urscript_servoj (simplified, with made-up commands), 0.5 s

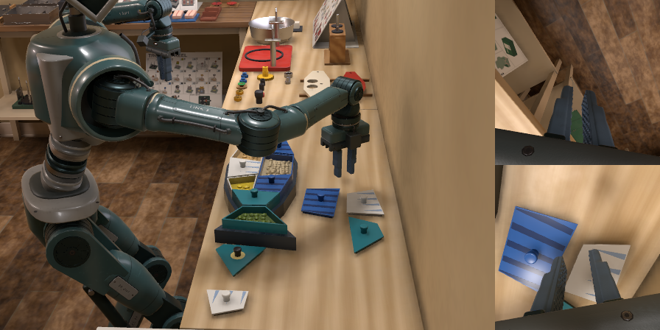R joints 77 38 -76 66 -101 91 -67, 578 -283 76, 0 1 -100, 100 7 0, 27. L joints 77 84 -65 134 -83 100 -109, 306 323 181, 0 1 -100, -36 93 0, 12. Torso joints 363. Base. Camera -176 -1565 847, 32 83 -45, 92 -38 -4
right: servoj([1.3407, 0.6553, -1.3307, 1.1471, -1.7695, 1.5838, -1.1678])
right: rq_move(193)
left: servoj([1.3496, 1.4656, -1.1344, 2.3342, -1.4420, 1.7458, -1.8996])
left: rq_move(226)
set_torso([0.363])
set_base([0.000, 0.000, 0.0000])

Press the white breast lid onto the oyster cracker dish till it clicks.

right: servoj([1.3363, 0.6459, -1.3160, 0.9185, -1.7831, 1.5435, -1.0354])
set_base([0.000, 0.000, 0.0002])
